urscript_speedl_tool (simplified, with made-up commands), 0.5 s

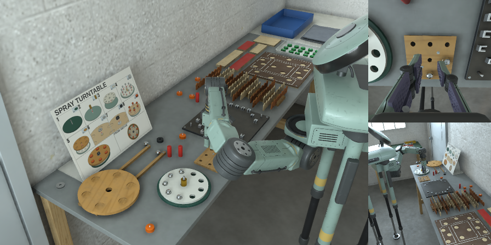R 103 903 1193, 0 100 0, 54 0 84, 28. Base. Camera 992, 0 56 83, 100 1 0

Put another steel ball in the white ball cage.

speedl(in_tool([-0.029, 0.075, 0.067, 0.00, 0.00, 0.00]), a=5)
rq_move(195)
set_base([0.000, 0.000, 0.000])
